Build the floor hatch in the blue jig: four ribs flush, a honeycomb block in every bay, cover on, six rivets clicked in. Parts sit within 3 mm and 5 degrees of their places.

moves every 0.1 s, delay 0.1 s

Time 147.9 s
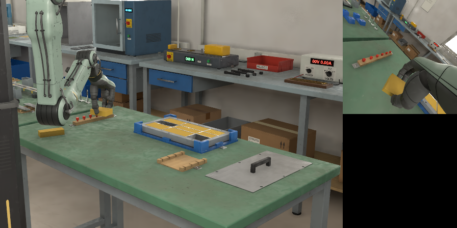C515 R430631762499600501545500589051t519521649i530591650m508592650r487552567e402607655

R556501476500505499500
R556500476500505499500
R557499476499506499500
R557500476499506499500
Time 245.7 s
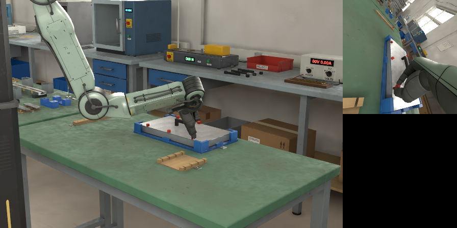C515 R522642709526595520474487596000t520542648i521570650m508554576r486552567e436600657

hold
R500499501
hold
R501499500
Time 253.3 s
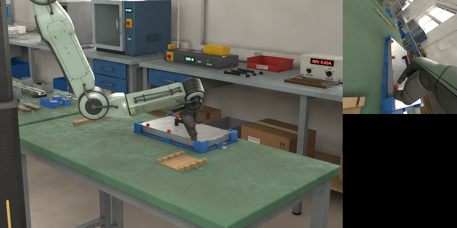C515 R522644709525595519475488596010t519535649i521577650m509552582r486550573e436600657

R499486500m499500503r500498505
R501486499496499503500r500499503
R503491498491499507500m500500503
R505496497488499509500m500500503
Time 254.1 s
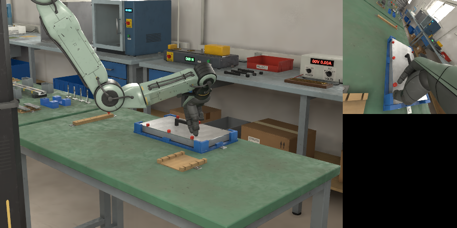C515 R523639706507600495474507596011t519535649i521578650m508552589r487549579e448594662

R501504499
R500506500
R500506500500500500500
R500507500
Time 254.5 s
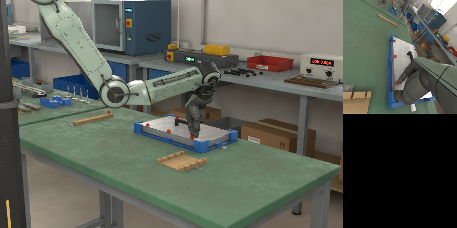C515 R524640705503599489474511596011t519535649i521577650m508553590r487549579e452592664

R500509499
R500512499
R500514498
R500515498i499503501
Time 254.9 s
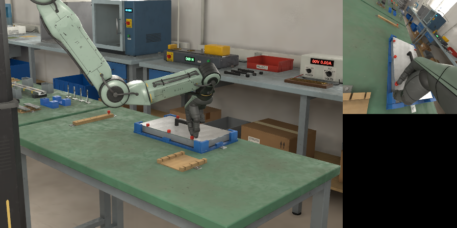C515 R523641706503599490474510596009t519535649i521574649m508553590r487549579e452592664

R500516497i499504502
R501516497i499505502
Ri499506502
Ri499507502
Ri498508503
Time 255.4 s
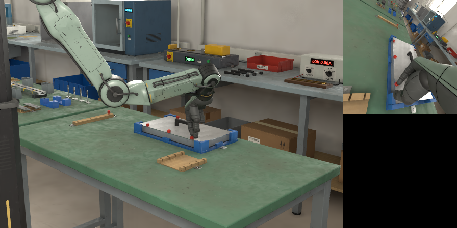C515 R523641706503600491474509596009t519535649i521573649m508553590r487549579e453592664

Rt500499500i498510503
R500508497t500496500i497515502
R499498499t500495500i497517502
R489489513498502499500i497517501
R475481531500504498500i499508500
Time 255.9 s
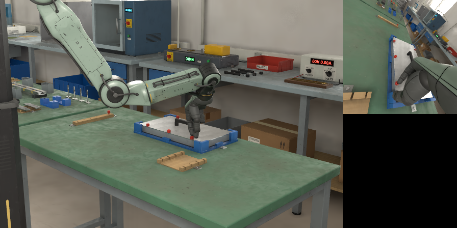C515 R523640705502599490474510596017t519532649i520582651m508553590r487549579e452592664

R463484543501505497500t500499500i500496499
R458493548501506497500i501492499
R459499550502507498500
R460501550503507498500
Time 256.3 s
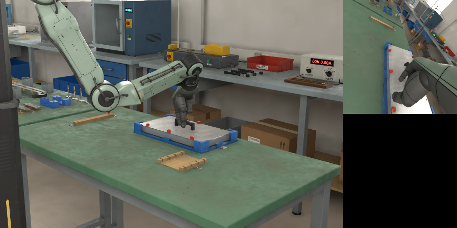C515 R509635723505599490482511598020t519530649i519586650m508553590r487549579e441597668

R459501550503506497500
R458500551503506497500i500499500
R458500551502507497500
R458500551502507498500
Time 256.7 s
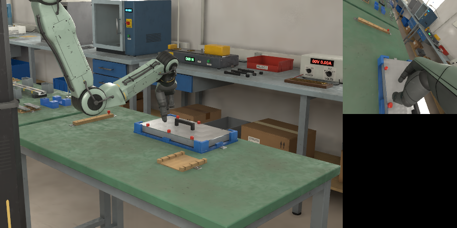C515 R492635745509599492492508599019t519530649i520584650m508553590r487549579e428601672

R459500550503506498500
R459501550503506497500
R459501551502506497500
R458500551502507497500
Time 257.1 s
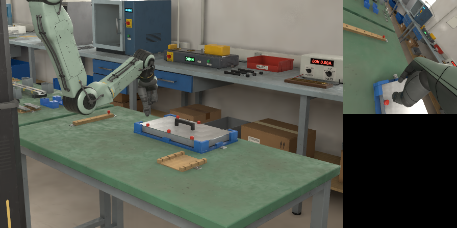C515 R474635767512599493503506600019t519530649i520583650m508553590r487549579e420602677

R458500551502507497500
R459500551502506497500
R459500551502506497500
R459500552502507497500
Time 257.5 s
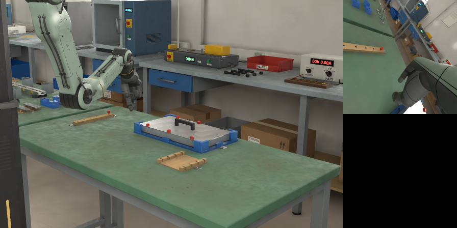C515 R456635790516599493513505599019t519530649i520583650m508553590r487549579e416599687

R459500552502507497500
R459500551502506497500
R461503548502506497500
R464506545502506497500
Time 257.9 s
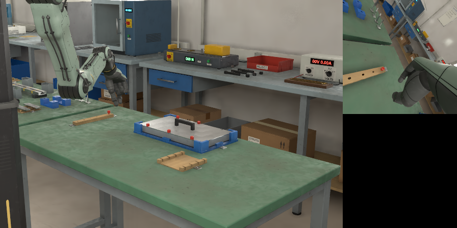C515 R438635812519598493524502597019t519530649i520583650m508553590r487549579e410593702

R474511533501504498500
R488515517501502499500
R497515505
R501510500
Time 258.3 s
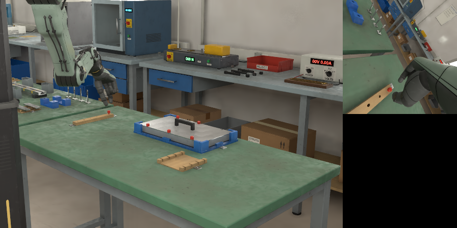C515 R426639827522597493530500595019t519530649i520583650m508553590r487549579e404585715

R501505499
hold
R501501500
hold
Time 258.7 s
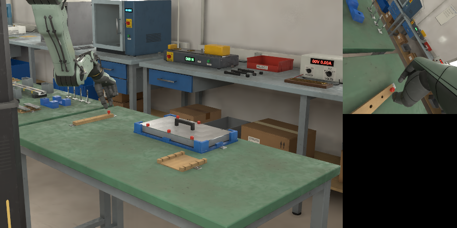C515 R426642827522597493530500595019t519530649i520583650m508553590r487549579e404585714

hold
hold
hold
R501505498t500502500i500497500
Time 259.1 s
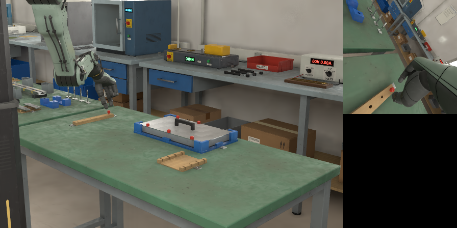C515 R427642827522597493530500595019t519530649i520583650m508553590r487549579e404585714

R501511497499500499500t500505500i500495500
R501514497i500494500
R500513499t500505500i501494500
R500511500t500504500i501494500
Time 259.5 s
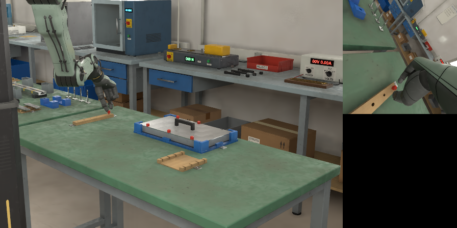C515 R427646826523597492530500595013t519534649i520579650m508553590r487549579e404585714

R500507500t500504500i501494500
R500504500t500504500i500494500
Rt500504500i500494500
Rt500505500i501494500
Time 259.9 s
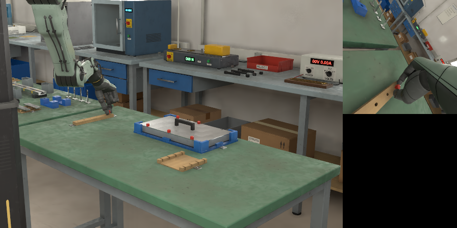C515 R427650826523597493530500595005t519538649i521572650m508553590r487549579e404585714

Rt500501500i501497500
Rt500505498i501493497m500500499r500500499
Rt501510496i502488495m500499496r500500496
Rt501515495i502485494
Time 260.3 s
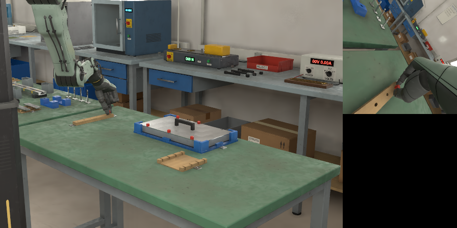C515 R427650826523597493530500595002t519540649i522569651m508553590r487549579e404585714

R500500499t502514496m500500496r500500496
R500498499m500500496r500500497
R500495500m500500496r500500497
R500484500m500500496r500501497
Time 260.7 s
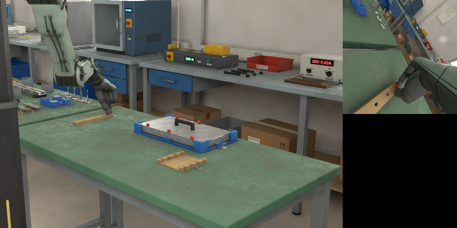C515 R427650826523597492530500595000t519541648i522569650m508552584r487549574e404585714

R502472498t503511497i502489496m500500496r500501497
R513463491t502506498i501493498m500500496r500501497
R527460483t502508498i501492498m500500496r500501497
R541473474t502510497i501490497m500501497
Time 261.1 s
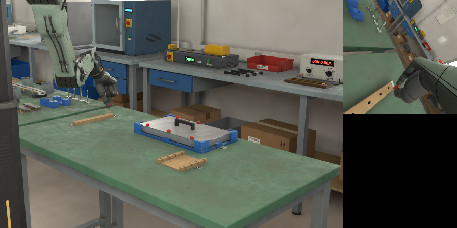C515 R429639824523597493530500595001t519541648i522568650m508552579r487550570e405587712

R552490467t503512497i502489496r500501498
R556498464t503513496i502487495m500501499r500501499
R556499464500499500500t503514496m500501499
R555500464
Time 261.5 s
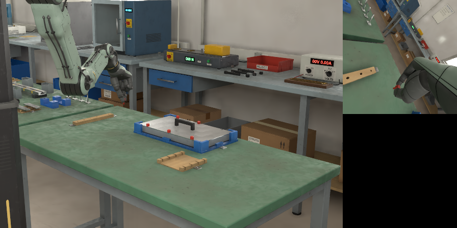C515 R450632811523597493530500595001t519541648i522568650m508554576r487551568e413592703

R555500464
R555501464
R555501465
R555500464499499500500
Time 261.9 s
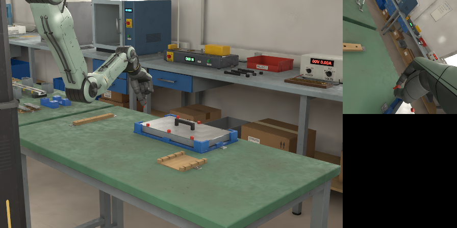C515 R474632795523597494529500596001t519541648i522568650m508554576r487551568e421596693

R555499464
R555500465
R554500465
R555499464
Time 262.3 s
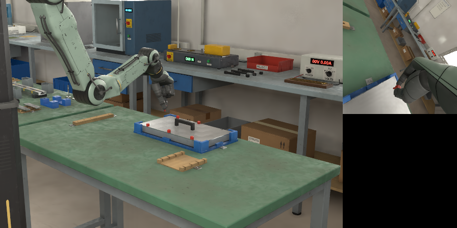C515 R498632779522597493528500596001t519541648i522568650m508554576r487551568e429596687

R554500464
R554500465500499500500
R555500465
R555500464
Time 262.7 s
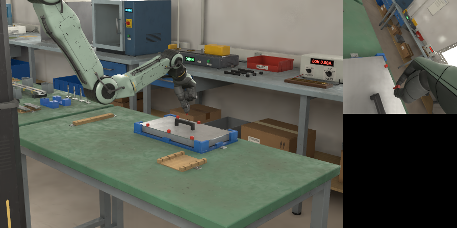C515 R522632763522597494527500596001t519541648i522568650m508554576r487551568e440593683

R554500464500500499500
R552503466
R546507470
R529512481
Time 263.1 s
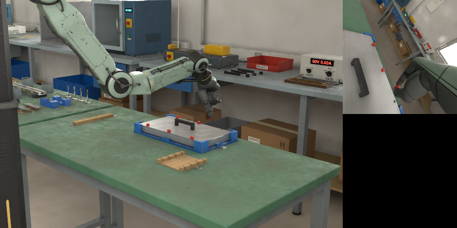C515 R546632747522597494526500596001t519541648i522568650m508554576r487551568e454587680

R512516492
R502514498
R500509500500499499500t504512497i502490497
R499505500t504508498i501494498
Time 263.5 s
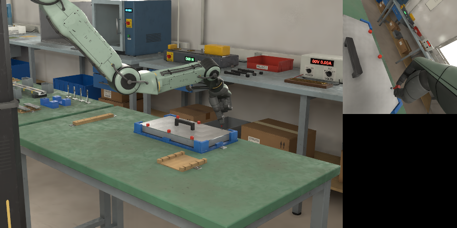C515 R554638742523597494527500596001t519541648i522568650m508554576r487551568e459584679

R500502500t503506499i500496499
Rm500499501r500500501
Ri501494498
Rt500506498
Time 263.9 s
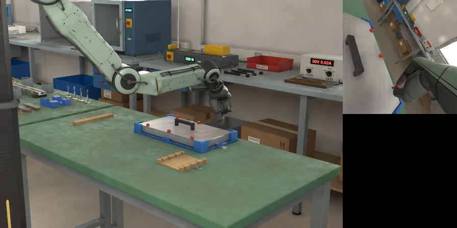C515 R554640741523597494526500597002t521541649i521570651m508554576r487551568e459584679

hold
hold
hold
hold
